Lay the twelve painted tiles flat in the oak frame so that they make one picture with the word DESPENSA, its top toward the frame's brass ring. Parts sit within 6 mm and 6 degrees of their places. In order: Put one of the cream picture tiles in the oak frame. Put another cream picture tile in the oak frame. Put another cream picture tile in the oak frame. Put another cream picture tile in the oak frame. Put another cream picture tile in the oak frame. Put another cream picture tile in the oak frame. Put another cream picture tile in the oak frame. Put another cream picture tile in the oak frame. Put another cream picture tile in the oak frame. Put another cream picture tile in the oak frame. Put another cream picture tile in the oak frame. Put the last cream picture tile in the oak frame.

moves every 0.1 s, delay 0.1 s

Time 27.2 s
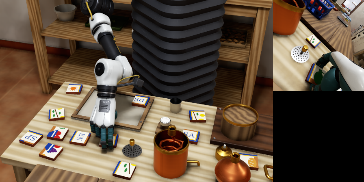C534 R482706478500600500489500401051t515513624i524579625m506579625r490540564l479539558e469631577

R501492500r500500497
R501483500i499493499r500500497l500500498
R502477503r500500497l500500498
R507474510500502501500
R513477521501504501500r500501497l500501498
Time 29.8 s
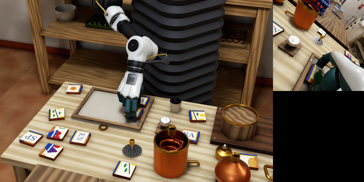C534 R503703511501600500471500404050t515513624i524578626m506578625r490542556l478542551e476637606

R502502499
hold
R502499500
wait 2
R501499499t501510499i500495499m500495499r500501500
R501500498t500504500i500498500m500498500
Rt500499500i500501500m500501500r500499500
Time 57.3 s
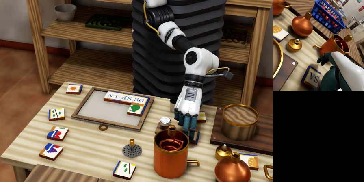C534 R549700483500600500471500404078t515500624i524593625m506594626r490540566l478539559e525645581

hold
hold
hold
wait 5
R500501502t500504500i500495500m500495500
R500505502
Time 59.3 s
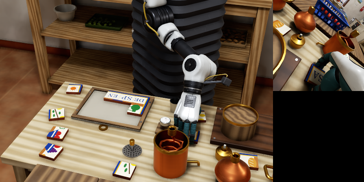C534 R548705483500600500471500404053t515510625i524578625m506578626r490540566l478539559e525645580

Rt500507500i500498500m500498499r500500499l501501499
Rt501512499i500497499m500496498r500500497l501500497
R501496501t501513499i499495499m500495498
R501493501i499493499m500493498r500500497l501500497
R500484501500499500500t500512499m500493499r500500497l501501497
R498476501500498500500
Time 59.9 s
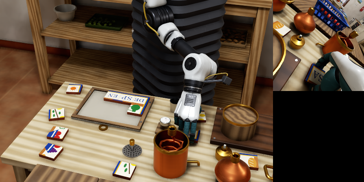C534 R549704483500600500471500404051t515512625i523578625m506578625r490540563l479539556e525645581

R493469501500495500500r500500497l500500498
R486469503500491500500r500500497l500500498
R475473504500484501500
R465479504500479501500r500501497l500501498
R460487505500476500500
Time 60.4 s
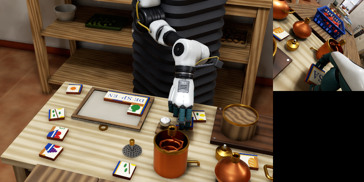C534 R541691484500600500487500401050t515512625i523577625m506578625r490540559l479540553e517646583

R459493505500474500500
R460498506500474500500
R462498505500475500500r500501499l500501499
R463499506500475500500
R464499505500476500500
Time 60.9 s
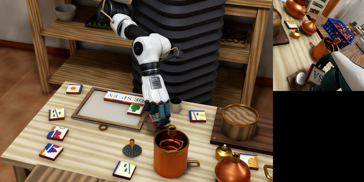C534 R521689486500600499531499405050t515512625i523577625m506578625r490541556l478541551e482640583

R466501505501478500500r499502499
R469503504501480499500
R475506503500484499500
R482508502500488500500
R491507502
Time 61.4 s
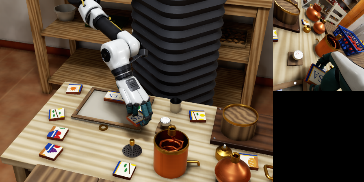C534 R505691488500600499561499421050t515512625i523577625m506578625r490543556l478542550e457621577

R497503501500498500500
R501501501
R501499500
hold
hold
hold
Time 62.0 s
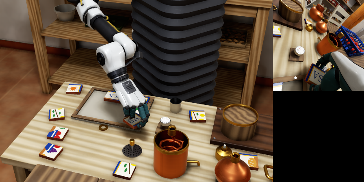C534 R503693488500600500564499423050t515512625i523577625m506578625r490543556l478542550e456620576

hold
R502499500
hold
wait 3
B498499501
B494496504
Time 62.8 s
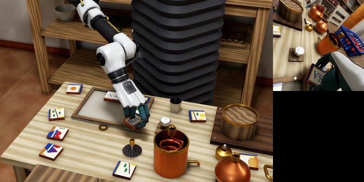C534 R503693488500600500564499423050t515512625i523577625m506578625r490543556l478542550e456620576

B489493507
R499498501500499500500 B485490509
B481488511
R500497502500500500500 B477485514
R501498502 B473483517
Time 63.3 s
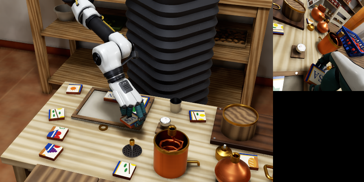C534 R500693490500600500567500426050t515512625i523577625m506578625r490543556l478542550e451620576

B469481519
B467479520
B464477521
B462475523
B460474525
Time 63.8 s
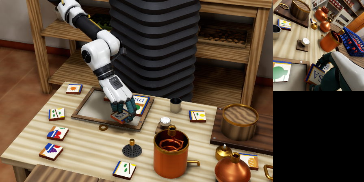C534 R492693496500600500572500430050t515512625i523577625m506578625r490543556l478542550e438620578

B459473526
B458472526
B458472526
B457472526
B458473526
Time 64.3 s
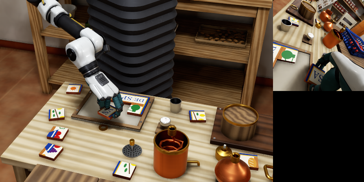C534 R481693501500600500577500437050t515512625i523577625m506578625r490543556l478542550e419620578

B458473525
B460474524
B462475523
B465477522
B468479520
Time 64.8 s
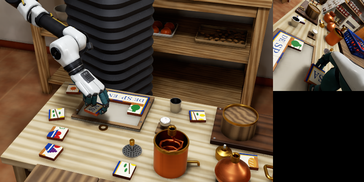C534 R469693505500600500583500444050t515512625i523577625m506578625r490543556l478542550e400620577

B471482518
B474483516
B477486514
B482488511
B486491509
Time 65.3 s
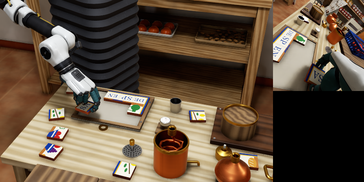C534 R461693508500600500586500450050t515512625i523577625m506578625r490543556l478542550e388620575

B490494506
B494497503
hold
hold
hold
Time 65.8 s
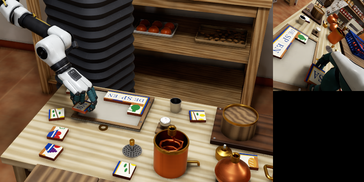C534 R459693509500600500587500451050t515512625i523577625m506578625r490543556l478542550e384620574

hold
hold
R500498502500499500500
R501498503500496500500
R503498506500491500500
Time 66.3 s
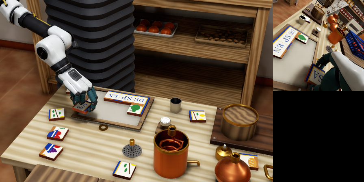C534 R459693509500600500588500452050t515512625i523577625m506578625r490543556l478542550e384620574

R504499509500485500500
R505499512500480500500
R505499514500476500500
R505499516500474500500
R505499517500472500500
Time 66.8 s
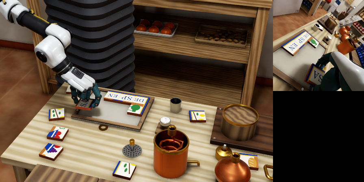C534 R460693514500600500598500481050t515512625i523577625m506578625r490543556l478542550e384618571

R505498517500470500500
R505499518500469501500
R506499520500467501500
R506499521501466500500
R507499521501465500500
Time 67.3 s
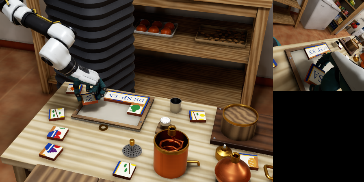C534 R462694523500600500594500534050t515512625i523577625m506578625r490543556l478542550e389620568

R506499521500465500500
R507499521500464500500
R505500521500464501500
R506502520500466501500
R505505518500470501500
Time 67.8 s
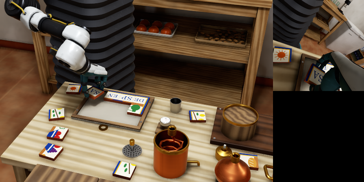C534 R465694533500600500557500582050t515512625i523577625m506577625r490543556l478542550e402628569

R504509515500477501500
R503511511500483501500
R502509506500491500500
R501505502
hold
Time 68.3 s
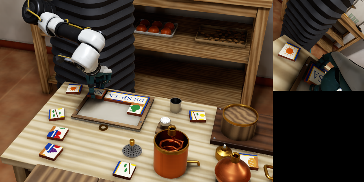C534 R467699539500600500529500596050t515512625i523577625m506577625r490543556l478542550e415635574

R500500501500500501500
hold
hold
hold
hold
R501500502499501499500
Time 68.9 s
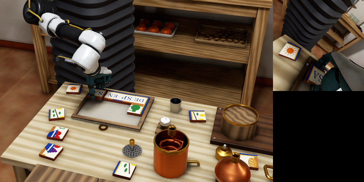C534 R467700539499600500529500596050t515512625i523577625m506577625r490543556l478542550e416636574

R502502502
R501504502
R502503501
R502503501
R502503500
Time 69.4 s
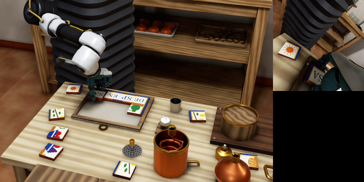C534 R467701539500600500530500595050t515512625i523577625m506577625r490543556l478542550e416636575

R501504500
R501503500
R501503501
hold
R501498501t501513498i500494499m499495499
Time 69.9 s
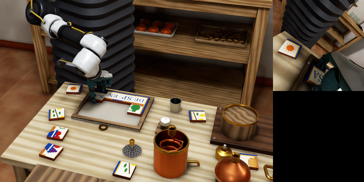C534 R467704539500600500530500595050t515512625i524577625m506577625r490543556l478542550e418637576

hold
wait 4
R500499500t500511499i500495500m500495499
R500500499t500505500i500498500m500498500
Rt500499500i500501500m500501500
R500499499501500500500t500497500i500502500m500502500
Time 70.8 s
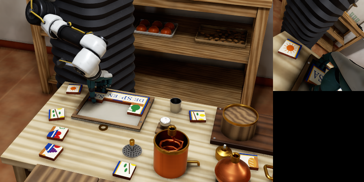C534 R467704539500600500530500596051t515512624i524578625m506578625r490543556l478542550e418637575

R499498499503500499500t500495500i500504500m500504500
R499497498506500499500t500495500i500507500m500507500r500499502l500499501
R499496499507499499500t500498500r500498506l501498505
R499496500507499498500i500503500m500503500r500499504l500499504
R500496502505500498500t500501500m501501500r500497504l500500505
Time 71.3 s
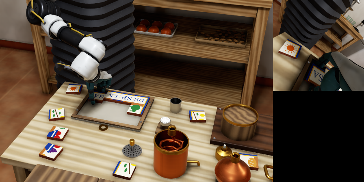C534 R467703538502600507529493595063t515507624i524585625m506585626r490542558l478540552e420635573

R501498505t500501500r500498504l500499504
R503498508l501499504
R503499511
R503499511r500500502
R503499511
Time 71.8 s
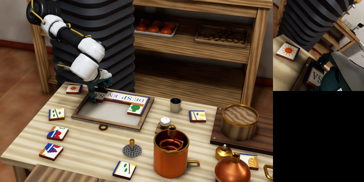C534 R468703540504599511529488595063t515507624i524585625m507586626r490539564l478539559e419635573

R503498508t500501500r500501502l500500501
R502498506
R501499503
hold
hold
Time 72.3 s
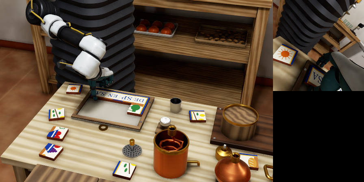C534 R468703544503599511529489595063t515507624i524585625m507586626r490540566l478539560e418636575

hold
R500496500t500492500i499508500m500508500
R500492499t500491500
R499486499
R496481501499499501500t500498500i500502500
R487481507498496501500t500501500
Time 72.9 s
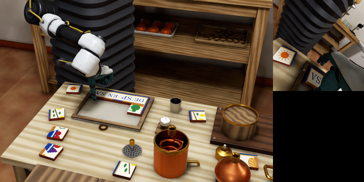C534 R468699543503599511529489595079t515499624i523593625m507593626r490540566l478539560e417636574

R475485513497493501500
R460494520495489501500
R451503524494487501500
R453511523495487501500
R464514518496490501500
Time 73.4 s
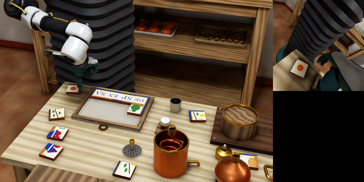C534 R451696551501600503513497599078t515500624i524593625m507594626r490540566l478539560e399631577

R480512510497494501500
R492508505
R500503501500499500500
R501500501
hold
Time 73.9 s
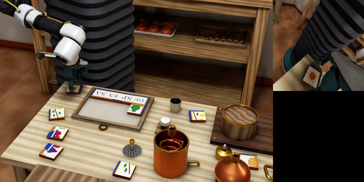C534 R443701554500600500506500600078t515500624i524593625m507594626r490540566l478539560e391630581

hold
hold
R501502500t500506500i500495500m500495500
R501505500
R501508500t500506500i500495500m500495500
R501508500t500506500i500495500m500495500
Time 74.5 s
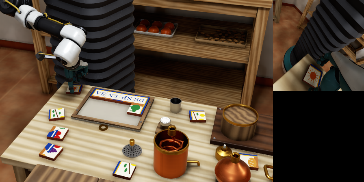C534 R443703554500600500506500600069t515505624i523589625m507589626r490540566l478539560e392630582

R502507500t500505500i500495500m500495500
R501505500t500505500i500495500m500495500
R501502500t500505500i500495500m500495500
Rt500504500i500495500m500495500
Rt500504500i500495500m500495500
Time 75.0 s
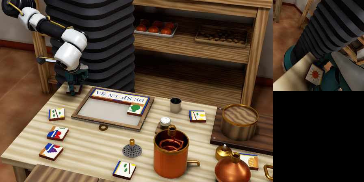C534 R443706554500600500506500600055t515512624i523582625m507582626r490540566l478539560e395632583

Rt500499500i501500500m500495500
Rt500502500i500499500m500499500
Rt500507500i500498500m500498500r500500498l501500499
Rt500512499i499495500m500496499r500500497l501500497
Rt500512499
R501497501t501512498i499493499m500493498r500500497l501500497
R501493501t501512499r500500497l501500497
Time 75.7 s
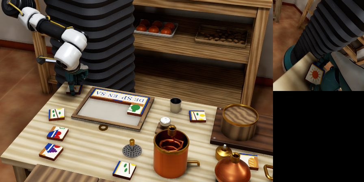C534 R443706554500600500506500600051t515514624i524580626m507580626r490540564l479539557e395632583

R501485500i500493499
R502479499499501500500r500500497l500500498
R505475496500504500500l500500498
R510477492500509500500
R518483484500517500500r500501497l500501498
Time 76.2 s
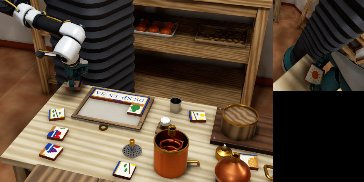C534 R444699554500600500508500600050t515514624i524579625m507579625r490540560l479539554e390628580

R526491477500524500500
R532496471500530500500
R535498468500534500500
R536498467500535500500r500501499l500501499
R536498467500535499500
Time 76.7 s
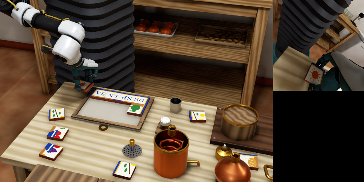C534 R456694542499600500548500587050t515514624i524579625m507579625r490541557l479540552e394626572

R536499467499535499500
R537499467499536500500m499495499r499502499l500501500
R537499467499536500500
R537498467499536500500
R536499467499536500500
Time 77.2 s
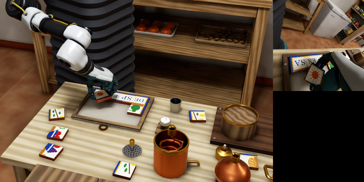C534 R474694525500600501590500543050t515514624i524579625m506579625r490543556l478542551e404630570

R537499467499535500500
R534502469499533500500
R531504472498530500500
R524508479498523500500
R517510487499516500500
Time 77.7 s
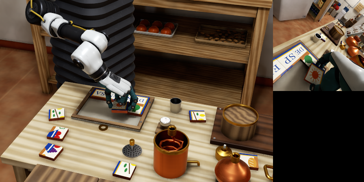C534 R492696509500600501599500486050t515514624i524579625m506579625r490543556l478542551e420636572

R508509494499509500500
R503505498
hold
hold
hold
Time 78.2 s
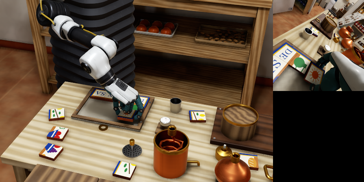C534 R496699504500600500596500471050t515514624i524579625m506579625r490543556l478542551e428637574

hold
hold
R499499502
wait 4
R499498501
R499499501
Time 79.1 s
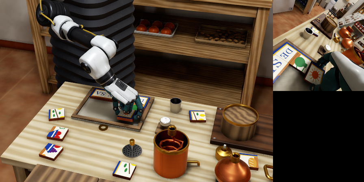C534 R496700505500600500596500471050t515514624i524579625m506579625r490543556l478542551e427637574

R498500500500501501500
R498500500
R499501501
R500502502
R500503502
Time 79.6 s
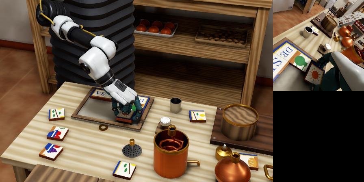C534 R495700504499600500596501471050t515514624i524579625m506579625r490543556l478542551e427637574

R501502502
R501503502
R500503502
R500503501
R500502501
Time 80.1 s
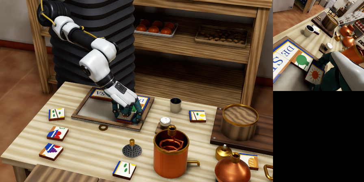C534 R495703505499600500596501471050t515514624i524579625m506579625r490543556l478542551e428637574

hold
hold
R499499501t501510499i499496500m500496500
Rt500503500i500498500m500499500
R498499501t500499500i500501500m500501500
R498499501499500499500t500497500i500503500m500503500
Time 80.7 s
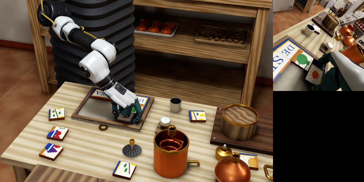C534 R495704505499600500596501471052t515513625i524580625m506580625r490543556l478542551e428637574

R498498502499500496500t500495500i500505500m500505500
R499496503498500494500t500495500i500506500m500506500r500498504l501498503
R499495504498500493500t500495500i500503500m500503500r500499504l500499503
R499495503498499493500r500498507l500499504
R502495501498499495500t500500499r500500504l500499502
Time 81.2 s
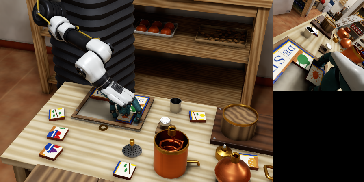C534 R494703506507600498595492471064t515507625i524586625m506586625r490542559l478541554e424638576

R505497500t500501500r500500504l501498504
R510498499r500500502
R512499498r500500502l501499503
R513499497t500501500
R512498497r500499501l500500501
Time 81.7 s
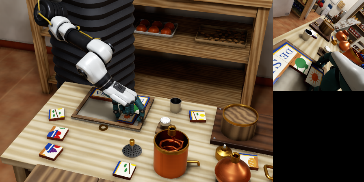C534 R498702505511599496595489472063t515507624i524586625m506586625r490541565l479539558e425638575

R509498498r500499501
R506498499
hold
hold
hold
Rt500502500
